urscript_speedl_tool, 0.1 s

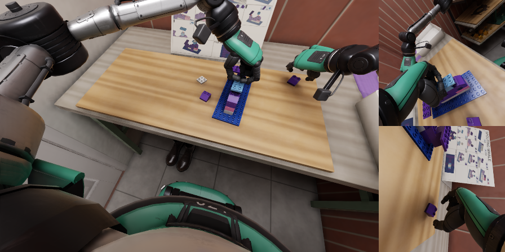R 395 357 410, 44 80 40, -66 0 75, 32, tips 15 14 124, 15 79 125, 6 43 74, -10 40 66, -21 39 59. L 139 299 314, 6 100 -2, -92 6 40, 0, tips 18 -41 102, 19 -55 105, 7 -44 71, -10 -40 64, -21 -39 57. Base. Camera 419, -4 87 48, 100 4 0

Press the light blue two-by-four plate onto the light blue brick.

speedl(in_tool([0.000, 0.000, 0.000, 0.00, 0.00, 0.00]), a=5) # right
rq_move(169) # right
set_thumb([0.000, 0.000, 0.000]) # right
set_index([0.000, 0.000, 0.000]) # right
set_middle([0.000, 0.000, 0.000]) # right
set_ring([0.000, 0.000, 0.000]) # right
set_little([0.000, 0.000, 0.000]) # right
speedl(in_tool([0.001, -0.001, -0.029, -0.16, 0.00, -0.01]), a=5) # left
rq_move(255) # left
set_thumb([0.000, 0.000, 0.000]) # left
set_index([0.000, 0.000, 0.000]) # left
set_middle([0.000, 0.000, -0.011]) # left
set_ring([0.000, 0.000, -0.013]) # left
set_little([0.000, 0.000, 0.000]) # left
set_base([0.000, 0.000, 0.00])
